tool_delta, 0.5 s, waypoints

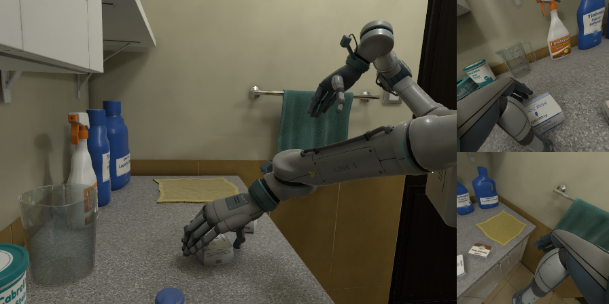R 269 32 917, -27 93 -26, -41 14 90, 93, tips 15 -10 122, 21 103 119, 4 105 123, -13 105 119, -28 101 98. L -22 293 612, -24 93 28, 94 15 31, 93, tips 15 8 122, 21 -101 120, 4 -102 123, -13 -102 120, -28 -99 100. Camera 321, 1 17 98, 100 -4 0

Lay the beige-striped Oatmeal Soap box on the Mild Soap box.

R500500500 L529507456502499491500t500499500i500500500m500499500r500500500l500499500
